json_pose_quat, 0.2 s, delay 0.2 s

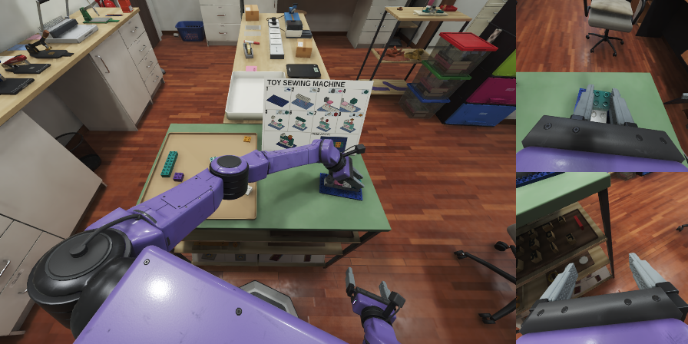R 334 -259 720, 82 0 -57, 0 -100 0, 94. L 628 -161 834, 15 -78 -60, -98 -18 -1, 30. Base. Head 23 54. Camera 115 30 1432, 55 23 -81, 39 -92 0
{"right": {"position": [0.334, -0.259, 0.720], "rotation": [0.001, 0.886, 0.000, 0.463], "gripper": 0.094}, "left": {"position": [0.628, -0.161, 0.834], "rotation": [0.283, 0.687, -0.573, 0.345], "gripper": 0.030}, "base": [0.000, 0.000, 0.000], "head": [0.401, 0.938]}

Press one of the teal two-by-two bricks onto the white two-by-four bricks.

{"right": {"position": [0.336, -0.260, 0.719], "rotation": [0.000, 0.887, 0.000, 0.462]}, "left": {"position": [0.628, -0.162, 0.833], "rotation": [0.280, 0.690, -0.575, 0.339], "gripper": 0.051}}
